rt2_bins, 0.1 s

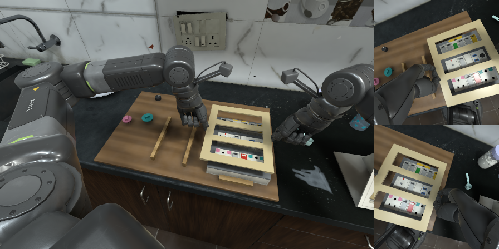R 462 45 123, -56 9 -82, 82 21 -54, 0, tips 33 78 95, 29 111 121, 5 40 64, -10 38 59, -22 38 55. L 374 241 125, -31 -47 -82, -70 -47 54, 0, tips 33 -78 95, 28 -110 121, 6 -40 64, -10 -37 59, -22 -37 55. Base. Head 38 44. Camera 73 52 537, 54 44 -72, 61 -79 -2

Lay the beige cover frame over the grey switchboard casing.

0 129 127 123 128 128 128 255 128 128 128 128 127 128 128 128 128 128 128 128 128 128 128 128 126 123 128 128 128 255 128 128 128 128 128 128 128 128 128 128 128 128 128 128 128 128 128 128 128 128
